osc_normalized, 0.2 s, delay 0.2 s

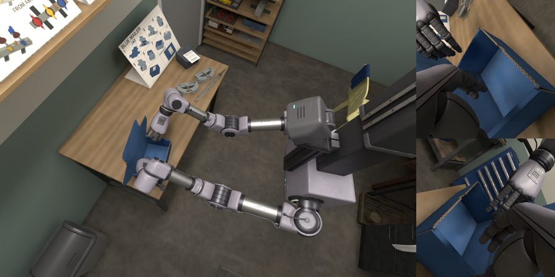R 720 -90 953, 41 9 -91, -5 100 8, 45, tips 15 17 126, 23 79 127, 5 75 126, -13 67 119, -33 70 109. L 722 118 938, 37 15 -92, -5 99 14, 96, tips 15 12 123, 26 -106 124, 5 -106 126, -11 -40 66, -27 -37 59. Base. Camera 475 345 1940, -2 -43 -90, -98 -17 10

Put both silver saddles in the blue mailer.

[0.000, 0.000, 0.000, 0.000, 0.000, 0.000, -1.00, 0.000, -0.012, -0.002, 0.002, 0.016, -0.006, 0.000, 0.019, -0.003, 0.000, 0.005, -0.055, 0.000, -0.001, -0.096, 0.000, 0.000, 0.000, 0.000, 0.000, 0.000, -1.00, 0.000, 0.000, 0.000, 0.000, 0.000, 0.000, 0.000, 0.000, 0.000, 0.000, 0.000, 0.000, 0.000, 0.000, 0.000, 0.000, 0.000, 0.000]
